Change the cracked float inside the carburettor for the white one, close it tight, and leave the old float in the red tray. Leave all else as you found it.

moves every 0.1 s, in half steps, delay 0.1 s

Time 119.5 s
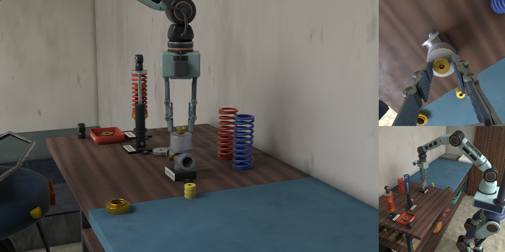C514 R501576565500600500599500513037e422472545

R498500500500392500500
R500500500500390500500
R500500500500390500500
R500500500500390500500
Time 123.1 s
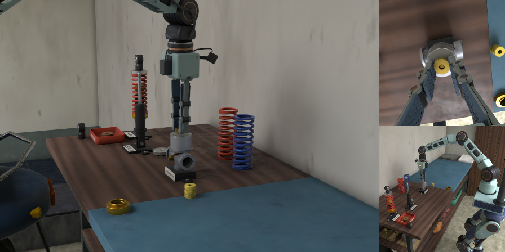C514 R501577565500600500540500408025e436478512

R500500500500590500500
R500500500500604500500
R500500500500610500500
R500500500500610502500
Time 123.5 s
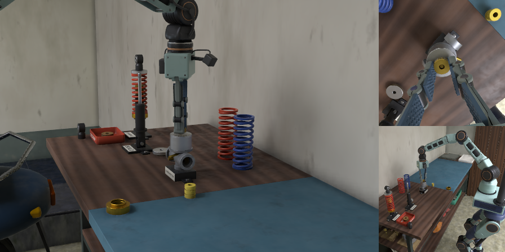C514 R501577565500600500471500404025e434476516

R500500500502610502500
R500500500500608500500
R500500500500612500500
R500500498500610500500
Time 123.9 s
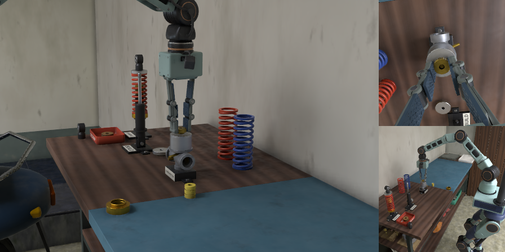C514 R501577565500600500410500457025e432473521

R500500498500612500500
R500500498500610500500
R500500498500610502500
R500500498500608502500
